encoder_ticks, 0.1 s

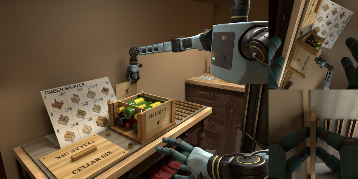R joints 67 71 -73 65 -99 78 39, 491 -569 194, 7 -8 -99, -70 71 -11, 1, tips 19 -8 130, 19 9 131, -19 9 130, -19 -9 130. L joints -34 34 27 103 -65 64 -66, 390 330 166, 61 -73 -31, 48 3 87, 100, tips 19 58 131, 19 -58 131, -19 -58 131, -19 58 131. Torso joints 860. Base. Camera 507 841 533, -2 -96 -27, -100 3 -3
2812,2860,1222,2793,922,2940,2496,1,19,-8,130,19,9,131,-19,9,130,-19,-9,130,1666,2431,2359,3221,1308,2775,1302,100,19,58,131,19,-58,131,-19,-58,131,-19,58,131,860,0,0,2048

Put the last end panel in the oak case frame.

2879,2886,1261,2852,940,3053,2452,0,19,17,115,19,-27,104,-19,-26,105,-19,27,104,1667,2432,2359,3220,1308,2775,1303,100,19,58,131,19,-58,131,-19,-58,131,-19,58,131,860,0,0,2048
